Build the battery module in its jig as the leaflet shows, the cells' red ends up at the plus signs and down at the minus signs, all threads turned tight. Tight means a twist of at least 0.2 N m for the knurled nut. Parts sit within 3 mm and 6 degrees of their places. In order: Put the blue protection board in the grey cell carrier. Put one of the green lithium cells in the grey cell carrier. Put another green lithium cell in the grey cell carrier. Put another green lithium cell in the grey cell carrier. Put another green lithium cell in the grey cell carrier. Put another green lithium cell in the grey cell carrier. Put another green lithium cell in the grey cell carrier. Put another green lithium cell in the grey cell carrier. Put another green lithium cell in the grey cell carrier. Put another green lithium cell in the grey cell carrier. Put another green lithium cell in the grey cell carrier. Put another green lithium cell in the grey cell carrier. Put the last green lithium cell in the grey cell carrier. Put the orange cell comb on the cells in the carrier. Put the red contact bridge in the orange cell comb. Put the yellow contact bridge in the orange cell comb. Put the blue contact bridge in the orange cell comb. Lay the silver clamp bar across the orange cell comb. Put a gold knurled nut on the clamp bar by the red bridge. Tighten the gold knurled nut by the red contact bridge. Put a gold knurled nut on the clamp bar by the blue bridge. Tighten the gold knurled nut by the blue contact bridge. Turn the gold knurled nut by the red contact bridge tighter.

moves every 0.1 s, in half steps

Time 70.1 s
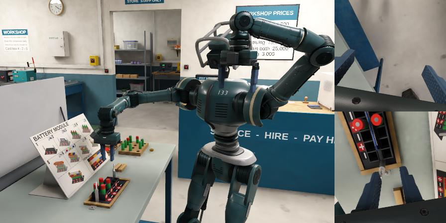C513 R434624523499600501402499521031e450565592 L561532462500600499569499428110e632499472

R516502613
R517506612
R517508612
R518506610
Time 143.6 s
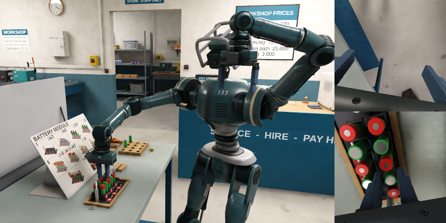C513 R431640506500600502402499520023e455572574 L561532462500600499569499428110e632499472

R501454503
R501440520
R501436541501500498508
R501448571
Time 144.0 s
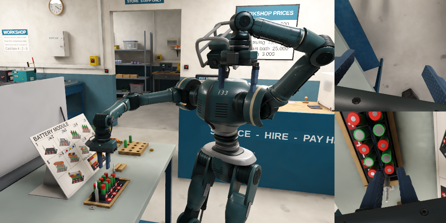C513 R431628511500600502402499521028e452566580 L561532462500600499569499428110e632499472

R503468593
R503484608e489482607
R505494609
R505502611
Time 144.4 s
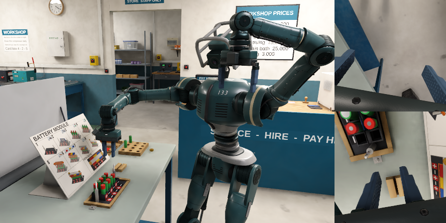C513 R432624534500600502402500521031e450562603 L561532462500600499569499428110e632499472

R505506611
R505506611
R505506609
R505506609
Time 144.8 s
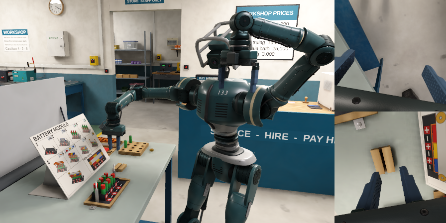C513 R433626558500600502402500521031e455562626 L561532462500600499569499428110e632499472

R505506611
R503504608
R503504608
R505506611
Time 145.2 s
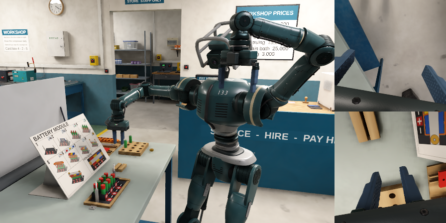C513 R434626582500600502402500521031e465559645 L561532462500600499569499428110e632499472

R505506611
R503506608
R503506608
R504510607e564490550
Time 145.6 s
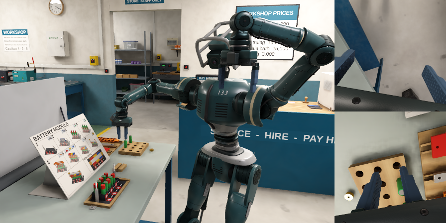C513 R435628606501600502402500521031e479555660 L561532462500600499569499428110e632499472

R504514600
R504518574
R501522548
R500514523
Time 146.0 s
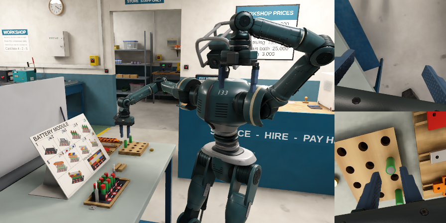C513 R436632620501600502402500521031e489554666 L561532462500600499569499428110e632499472

R500504506500500500500
hold
hold
R501520498
R501538498
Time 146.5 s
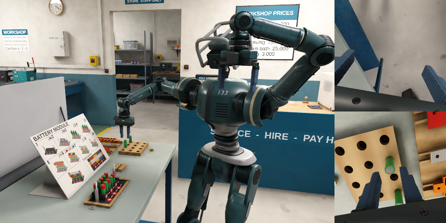C513 R436633620501600501402500521031e489554666 L561532462500600499569499428110e632499472

R501542498
R500532500
R500518500
hold
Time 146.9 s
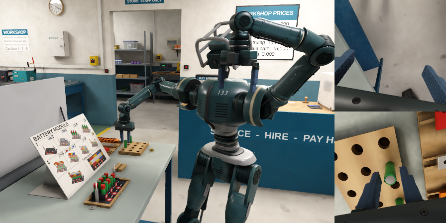C513 R436640620501600502402500521031e487554665 L561532462500600499569499428110e632499472

hold
R500500500500500500469
hold
hold
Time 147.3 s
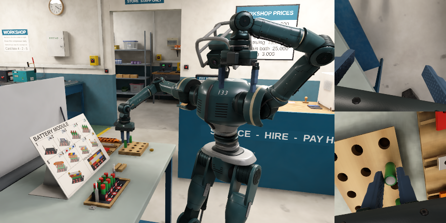C513 R436640620501600502402500521018e487554664 L561532462500600499569499428110e632499472

hold
hold
hold
R500478500
R501456498
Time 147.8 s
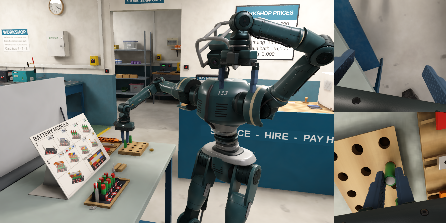C513 R436638620501600502402500521017e487554665 L560532462500600499569499428110e632499472

R502450488
R501456475e498508499
R503460443
R503464413
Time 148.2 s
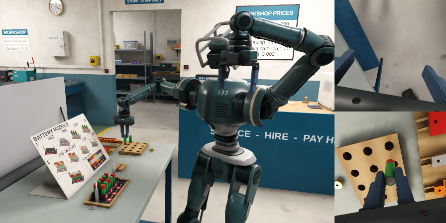C513 R436629614501600501402500521017e487555665 L561532462500600499569499428110e632499472

R505468397
R506472391
R507474393
R507474393
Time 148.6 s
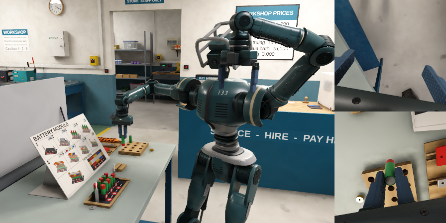C513 R438622591501600502402500521017e474557655 L561532462500600499569499428110e632499472

R506474391
R506476389
R506476389
R507476391e448498413
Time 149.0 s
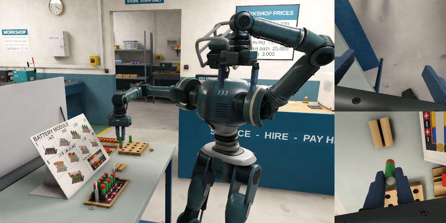C513 R439617567501600502402500521017e460560638 L561532462500600499569499428110e632499472

R507474391
R506474391
R506476391
R506478391
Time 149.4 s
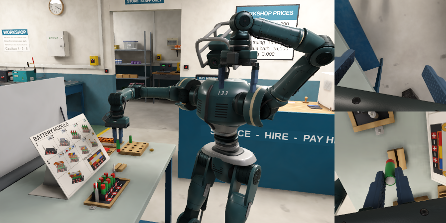C513 R440612543501600502402500521017e452559616 L561532462500600499569499428110e631499472

R506488389
R507504393
R506530406497500501500
R505552427
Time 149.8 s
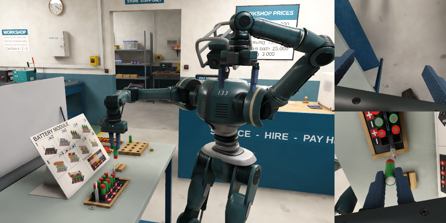C513 R441613521501600502402500521017e450560594 L561532462500600499569499428110e631499472

R501558458
R499550485
R499530497
hold
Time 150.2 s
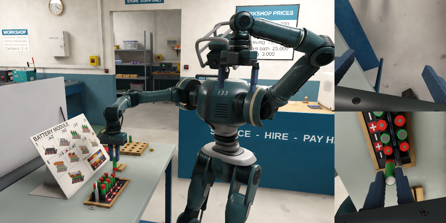C513 R442623515500600501402500521017e450564589 L561532462500600499569499428110e631499472

hold
hold
R499518502
R497536501
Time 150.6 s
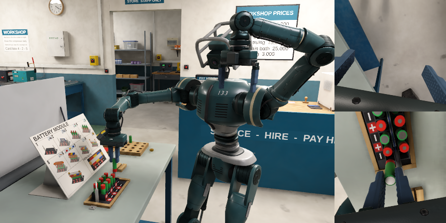C513 R442625515500600501402500521017e450565589 L561532462500600499569499428110e631499472

R498550499
R501556498501500498500
R502554501
R499546502
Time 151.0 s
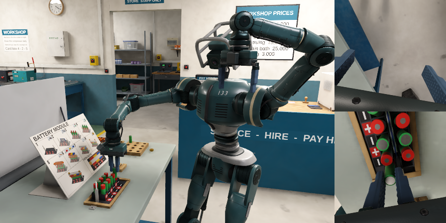C513 R442637515501600502402501521017e451570588 L561532462500600499569499428110e632499472

R500534500
R500522500
R500512500
hold
hold
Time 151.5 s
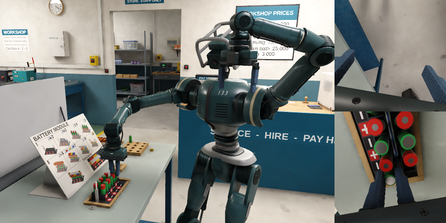C513 R442641515501600502402501521017e452572587 L561532462500600499569499428110e632499472

hold
R500502500500500500510
R500502500500500500506
hold
hold
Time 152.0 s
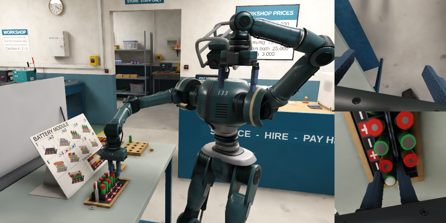C513 R442641515501600502402501521023e452572587 L561532462500600499569499428110e632499472

R500488500
R500468500
R499440502
R500416504e493454508
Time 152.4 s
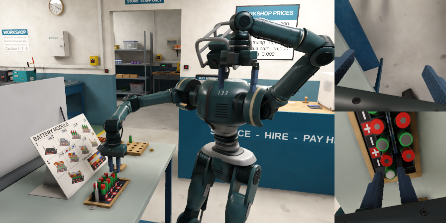C513 R441634515501600502402500521023e451569588 L561532462500600499569499428110e631499472

R499404519500500500508e493454525
R500412545e493462547
R498434572
R499460592
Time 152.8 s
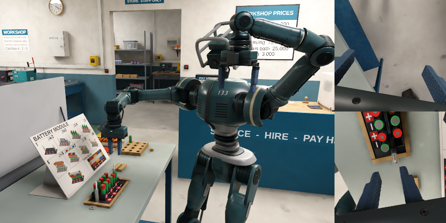C513 R441616524501600501402500521031e450561598 L561532462500600499569499428110e632499472

R499484603
R500502607
R499512609
R498514606
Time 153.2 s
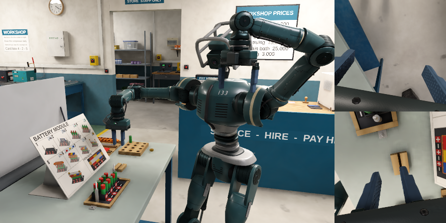C513 R441615547501600501402500521031e453560620 L561532462500600499569499428110e632499472

R498514606
R500516607
R500516607
R498514606
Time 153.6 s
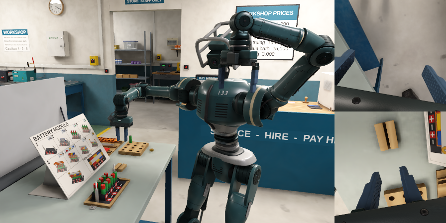C513 R441618570501600501402501521031e462559641 L561532462500600499569499428110e632499472

R498516606
R500516607
R500514605
R498514606
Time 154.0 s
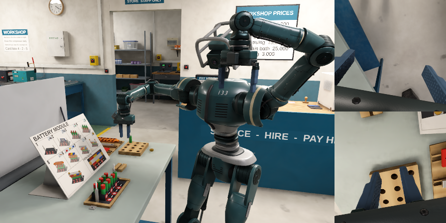C513 R441621593501600501402501521031e477556657 L561532462500600499569499428110e632499472

R498516606e570490553
R497516608e572492547
R498516606e569490539
R500516605e561490530
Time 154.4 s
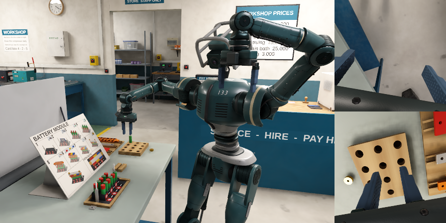C513 R441624616501600501402501521031e492554667 L561532462500600499569499428110e632498472

R500520605
R497522602
R497524585
R499526558
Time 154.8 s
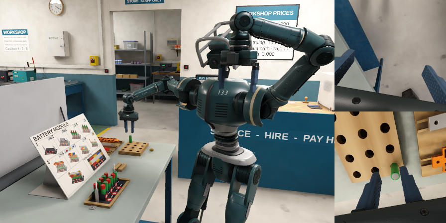C513 R441629638501600501402501521031e502552672 L561532462500600499569499428110e632498472

R499520530
R499508513
hold
hold
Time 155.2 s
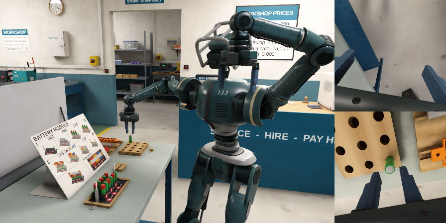C513 R440631642501600501402501521031e503552672 L561532462500600499569499428110e632498472

hold
R501520498
R500538500e494510500
R500540500
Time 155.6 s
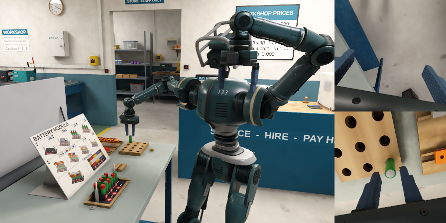C513 R441636642501600501402501521031e502553672 L561532462500600499569499428110e632498471

R498532499499500502500
R502520501
hold
hold
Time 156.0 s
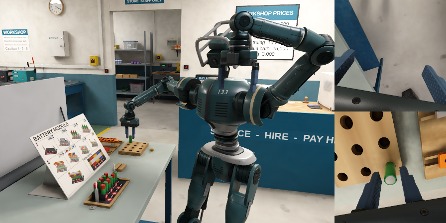C513 R441640642501600501402501521031e501553671 L561532462500600499569499428110e632498471

R500498500500500500469
hold
R500500500
hold
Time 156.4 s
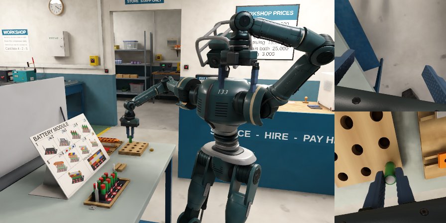C513 R441640642501600501402501521017e501553671 L561532462500600499569499428110e632498471

hold
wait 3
R500478500
R499456497
R499450487
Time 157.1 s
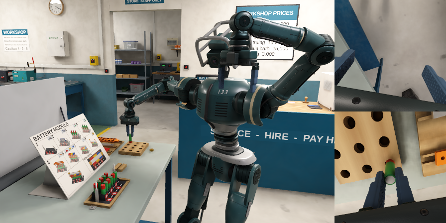C513 R441635642501600501402500521017e503552672 L560532462500600499569499428110e632498471

R499456470
R498464439
R494472410e457510484
R493478395e446518479
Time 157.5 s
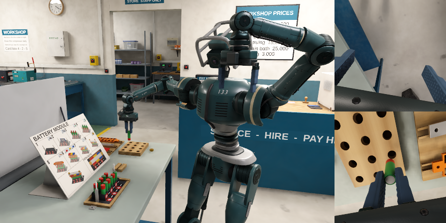C513 R440627629501600501402500521017e498552670 L561532462500600499569499428110e632498471

R494480388
R494480386
R494484386
R492484386
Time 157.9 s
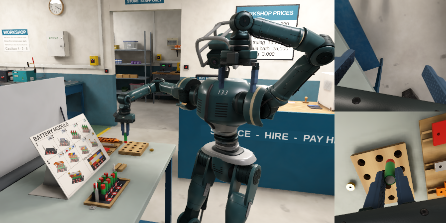C513 R438623605501600501402500521017e483555662 L561532462500600499569499428110e632498472

R494484386
R494484386
R492484386
R492482386
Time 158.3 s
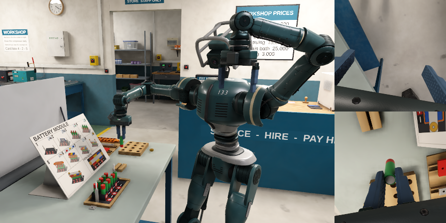C513 R437620580501600501402500521017e467558647 L561532462500600499569499428110e632498472

R494482388
R494482386
R494484388
R494484386e460496399
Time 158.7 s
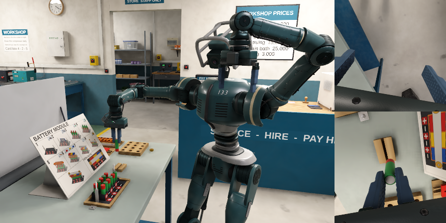C513 R435616556501600502402500521017e455560627 L561532462500600499569499428110e632498472

R492484386
R492488386
R494496386
R495512395
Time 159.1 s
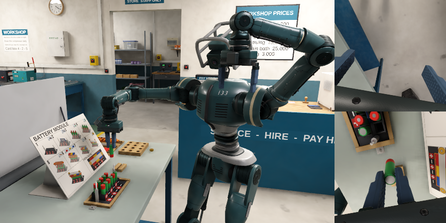C513 R434614531501600502402500521017e450560603 L561532462500600499569499428110e632499472

R495528408
R496542438
R496544471
R498528493
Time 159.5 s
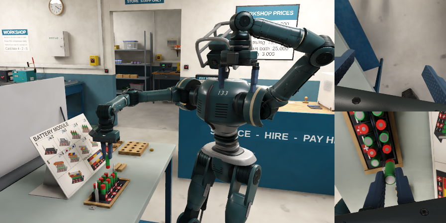C513 R433622517500600502402500521017e450563589 L561532462500600499569499428110e632499472

R500510500
hold
hold
R500516500
